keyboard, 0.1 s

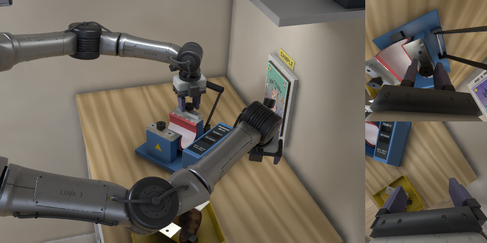R 199 768 1002, 8 88 47, 98 0 -17, 94. L 35 855 1370, 0 100 0, 94 0 34, 37. Camera 1003, 1 56 83, 100 -2 0

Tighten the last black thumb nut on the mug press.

L> q11 x37
